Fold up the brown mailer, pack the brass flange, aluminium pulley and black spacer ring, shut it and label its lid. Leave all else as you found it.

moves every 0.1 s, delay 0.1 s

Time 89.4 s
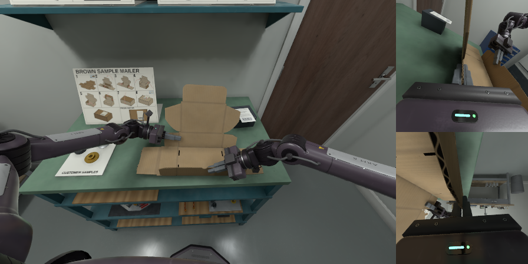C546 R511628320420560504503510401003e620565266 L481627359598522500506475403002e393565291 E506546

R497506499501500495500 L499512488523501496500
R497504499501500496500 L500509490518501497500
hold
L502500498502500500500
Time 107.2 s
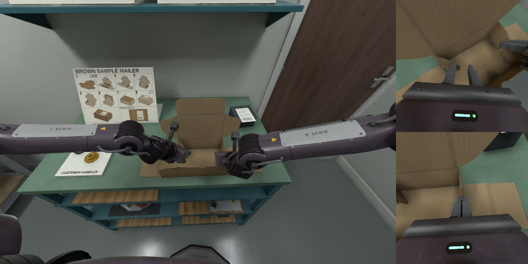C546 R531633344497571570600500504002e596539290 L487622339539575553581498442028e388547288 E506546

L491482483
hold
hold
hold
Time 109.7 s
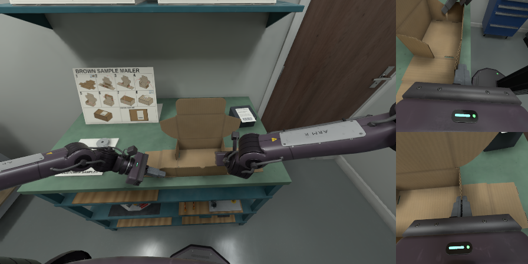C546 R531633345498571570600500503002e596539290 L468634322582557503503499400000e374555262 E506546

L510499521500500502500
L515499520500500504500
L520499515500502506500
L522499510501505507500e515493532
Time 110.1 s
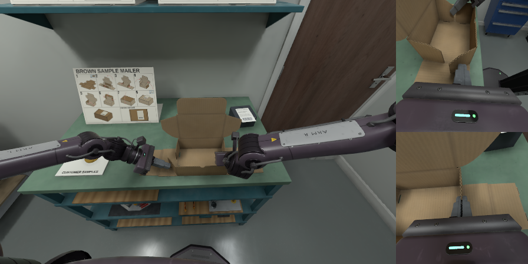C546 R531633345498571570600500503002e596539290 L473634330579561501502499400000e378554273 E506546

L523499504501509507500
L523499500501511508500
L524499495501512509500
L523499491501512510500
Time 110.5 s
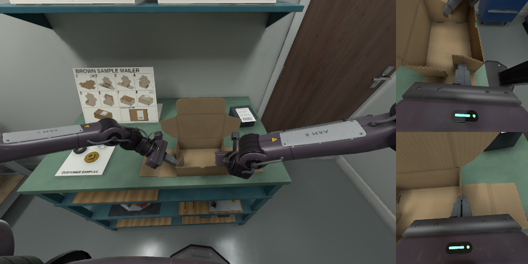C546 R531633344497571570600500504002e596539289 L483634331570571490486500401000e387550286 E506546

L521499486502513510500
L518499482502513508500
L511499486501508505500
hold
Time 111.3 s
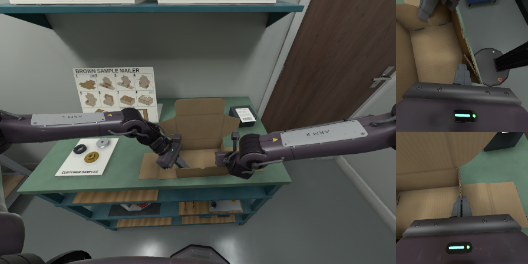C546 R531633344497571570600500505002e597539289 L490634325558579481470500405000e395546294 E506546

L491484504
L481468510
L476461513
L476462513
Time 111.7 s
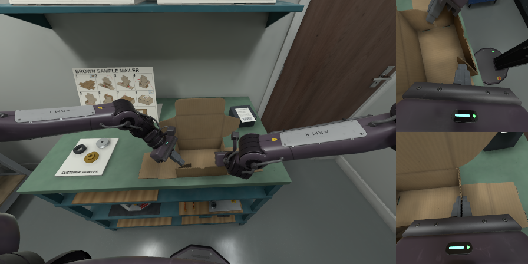C546 R531633344497571570600500504002e596539289 L482621330559579481470500405000e391542290 E506546

L485476508
L496491502
hold
L501500499
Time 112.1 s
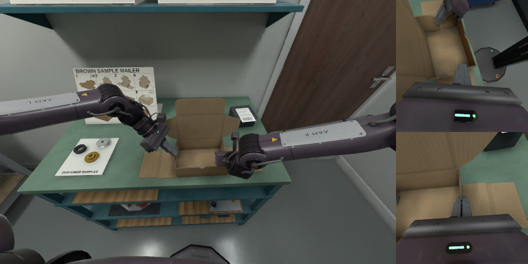C546 R531633344497571570600500504002e596539289 L479616332558579481470500405000e389540288 E506546

hold
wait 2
L501500499
hold
hold
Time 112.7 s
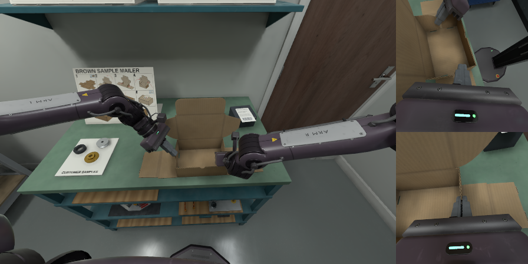C546 R531633344497571570600500504002e596539289 L479617332558579481470499405000e389540288 E506546

hold
R501499499500500502500 L477497502500498498540
R502499499500500505500 L454495504500496495540
R502499498500500506500 L446496504500492489540e474508464
R502499498500500506500e517507490 L448500504499489485540e476515462
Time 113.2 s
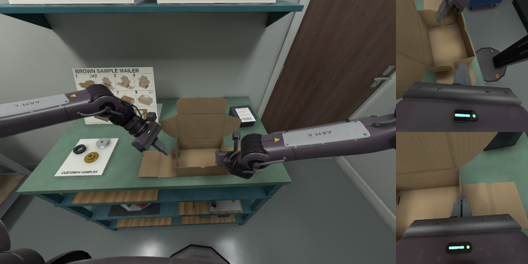C546 R531633344493571570600505504002e600539287 L463616334566573485476502403003e381543277 E506546

R502499499500500507500 L449506503498488483540e481520466
R503499500500500507500e516508489 L452512502498488482537
L454517502498488482500
R502500499 L457522501497489483500
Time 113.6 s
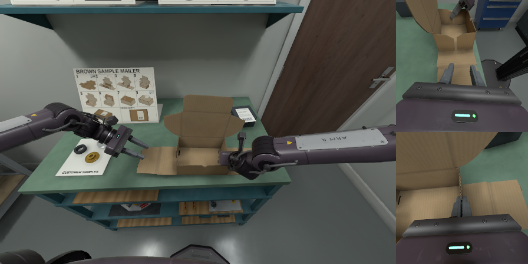C546 R532633345488571570599513504002e606542283 L441621336585552497495502400054e374551263 E506546

R501499499501500501500 L469532501498492488500
L484541500499495493500
L505533500
L521520500
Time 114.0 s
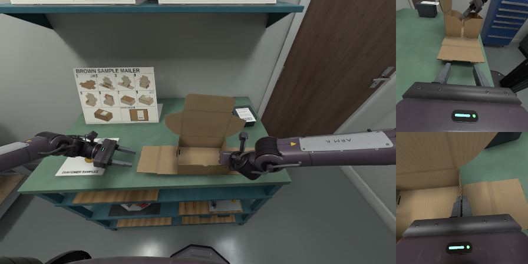C546 R533633344488570570599513504002e607542283 L434636336591540503504500400054e375556265 E506546

L530508500
L530501500
L518499500
hold
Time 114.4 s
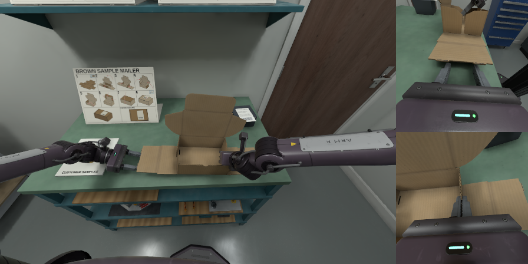C546 R532633344488570570599513504002e606542283 L444638337591541503504500400054e376558268 E506546

L501499498
hold
R500499499 L502497499
L505489499
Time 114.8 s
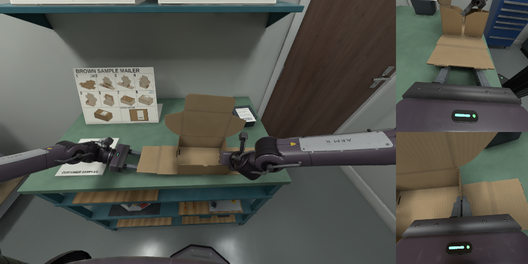C546 R532633344488570570599513504002e607542283 L444638337591541503504500400054e376557267 E506546

L508480499499499500500
R500500499500500498500 L513475500492495499500
R499500499500500495500 L517476500484491499500
R498499499501500494500 L517483500478488499500
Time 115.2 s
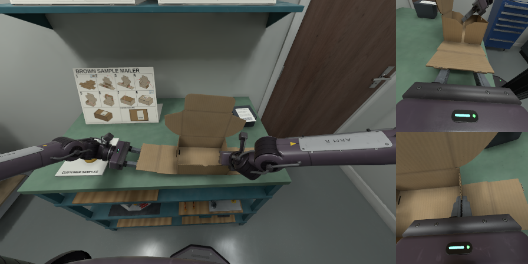C546 R532633345489571570599511504002e604542285 L448630337591540505509491401054e374556264 E506546

R498499499501500494500 L516489500475486498500
R498499499501500494500 L516493500474485498500
R498499498501500494500 L516493500474485498500
L516495499474486498500
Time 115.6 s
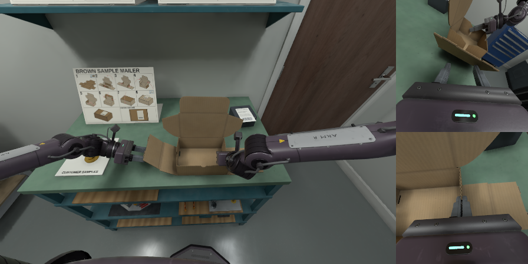C546 R531633345497571571600501503002e599542288 L456625337591541509531451419054e374556262 E506546

L517496500474486497500e501499506
L519498500473485496500e502498508
L519500500474485496500e502502508
L518501500474485496500
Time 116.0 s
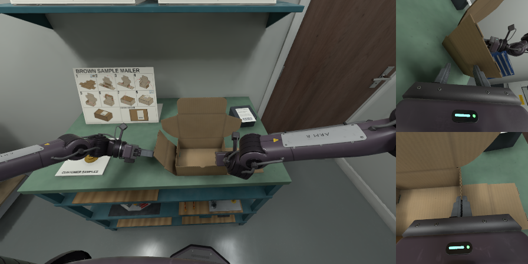C546 R531633344498571570600500503002e599542289 L463625337591541512541425448054e374556264 E506546

R499499499 L518500500476486496500
L520498500490492498500
L522497499505497500500
L523496500510499502500
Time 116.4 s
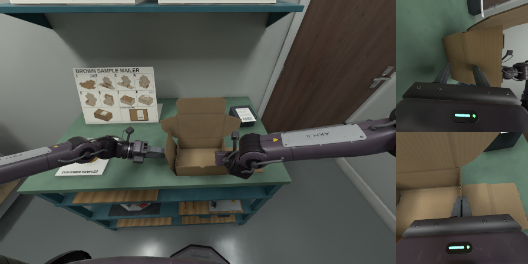C546 R531633344497571570600500504002e599542289 L472624338590540517543414472054e375557265 E506546

L522497500510498504500
L519498500508496508500
L516499499505495512500
L513500498503493515500
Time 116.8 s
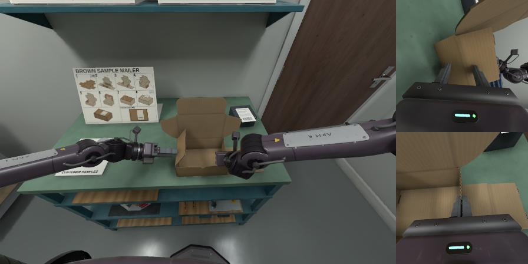C546 R531633344497571570600500504002e599542288 L479624338585545526552422465054e376557267 E506546

L509502498502492518500
L506503498501491519500
L505503499500490519500
L504504499499490519500
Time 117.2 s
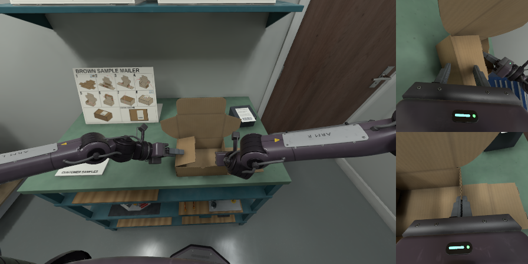C546 R531633345497571570600500504002e599542289 L482624338567564537574439471054e377555271 E506546

L504504499499491519500e519491534
L503504500498491520500e526487542
L502504501498490520500e534485545
L502504501498490519500e540486546
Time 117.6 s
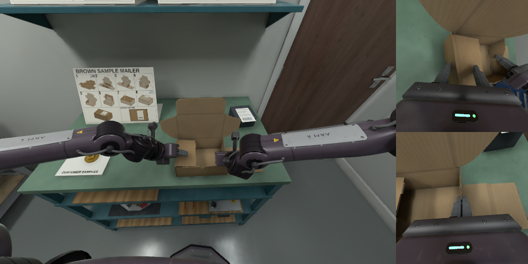C546 R531633345497571570600500504002e598542289 L483626338541580543591463484054e387550287 E506546

L501506502498490519500
L500509504498490519500
L498513505498490519500
L494516505498493514500
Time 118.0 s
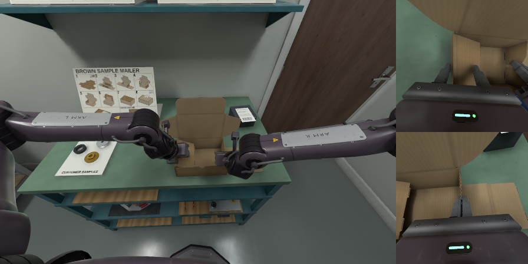C546 R531633345497571570600500504002e598542289 L483629340511588545599489498054e408546304 E506546

L490518505497496508500
L487519501494498504500
L488517497491499502500
L492511497494500500500
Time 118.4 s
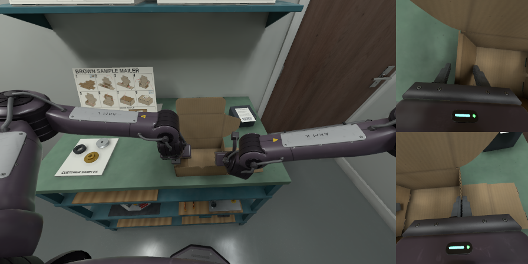C546 R531633344497571571600500504002e598542289 L479637341499592539600500504055e411548306 E506546

hold
hold
hold
L500500499500500501460
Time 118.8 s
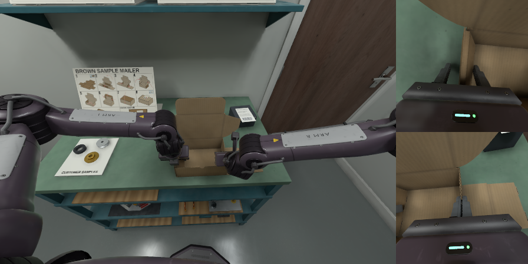C546 R531633344497571571600500504002e598542289 L478639341499593536600499504055e410549305 E506546

L500500499500500501460
L500499499500500500460
L500499499500500500460
L497500499500499501463
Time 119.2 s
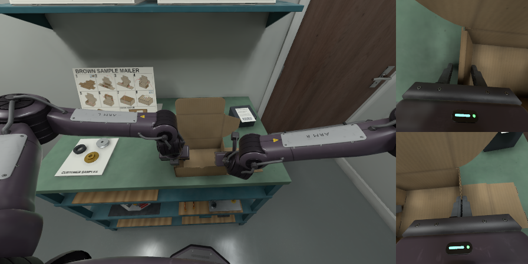C546 R530633344497571571600501504002e597542289 L479638341500593536600499503030e411549306 E506546

hold
L498501499
R501500499500500500500
hold
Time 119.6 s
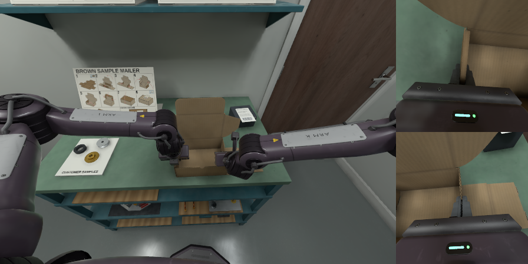C546 R531633344497571571600500504002e598542289 L478638341498593536600500504009e411549306 E506546

hold
hold
L500504499500500500507
L500508499
L500512499
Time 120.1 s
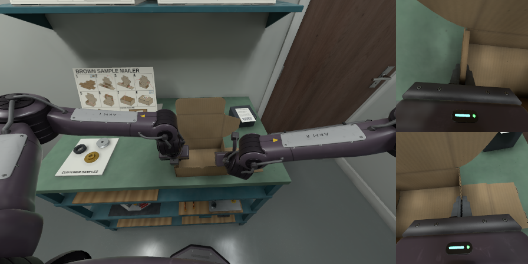C546 R531633345498571571600500504002e598542290 L478638341498593536600500504009e411549306 E506546

L500515499500500500507
L500516499
L500516499500500500507
L500515500
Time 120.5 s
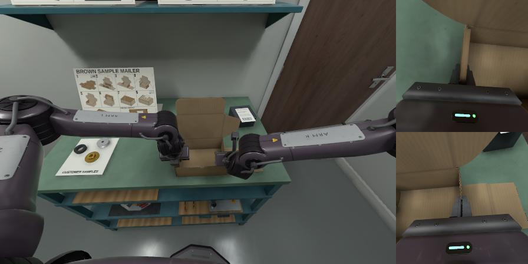C546 R531633345498571571600500504002e598542290 L478641342499594533600500504010e411550307 E506546

L499513501
L499506501
L499500501
L500499501
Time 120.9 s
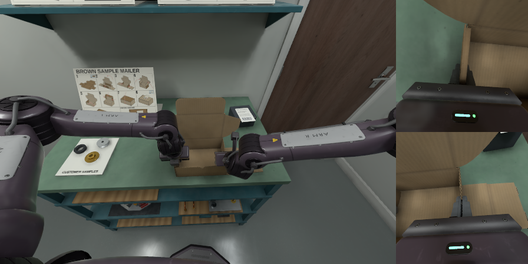C546 R531633345497571571600500504002e598542289 L478640341499594533600500504009e411550306 E506546

L500499501
hold
L500499500503500500500
R500500499499500500540 L500499500503500500490
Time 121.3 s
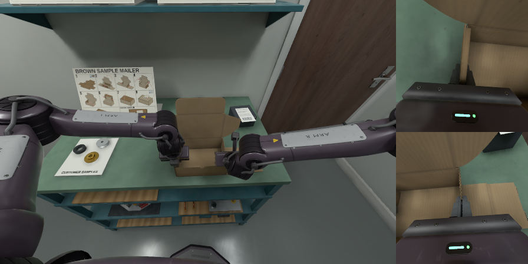C546 R531633344497570571600500504002e598542289 L478640341499594534600500504009e411550306 E506546

R500500499499500500540
R500500499499500500540
R500500499499500500540
R500500499499500500540
R500500499499500500533
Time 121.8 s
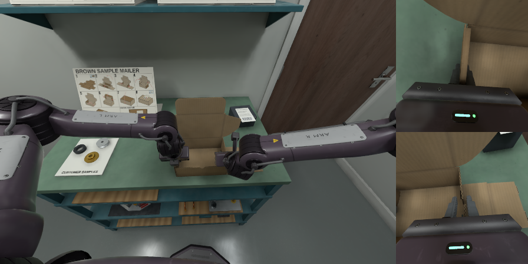C546 R531633344497570571600500504036e598542289 L478640341499594535600500504009e411550306 E506546

hold
hold
hold
hold
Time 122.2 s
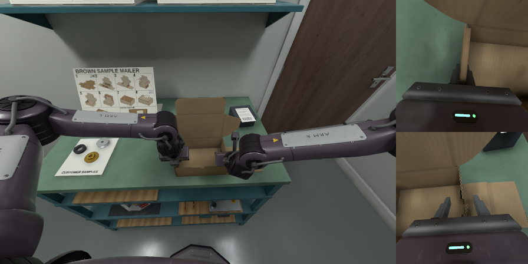C546 R531633344497571570600500504055e598542289 L478640341499594535600500504009e411550306 E506546

R500496499
R500481493
R500465487
R500458485
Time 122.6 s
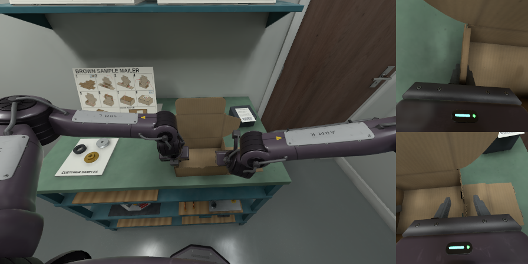C546 R531625342497571570600500504055e600539287 L478640341499594535600500504009e411550306 E506546

R504460484500499500500e506477489
R520475485499495500500e529482470
R537492486498490500500e555500445
R538500488497484501500 L501500499501500499500
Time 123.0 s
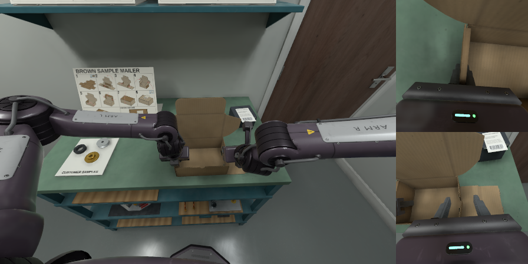C546 R540614335492572569599500512055e614533273 L479640341499594535600500504009e411550306 E506546

R529501492496478503500 L501500499501500497500
R523501495497475503500 L500500499501500496500
R523502499499470504500e523530445 L499500499501500494500
R527505501500466506500e514526457 L498500500501500493500
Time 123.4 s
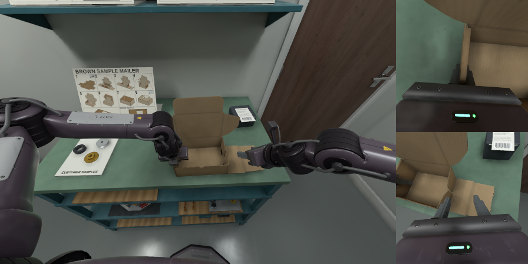C546 R550615334464574557588506548055e629544245 L478640341504593536600494504009e406551304 E506546

R531507504502464507500 L498500500501500494500
R531508507504464508500 L499500500501500494500
R529510509506464510500
R527510510507465512500 L499500500501500498500
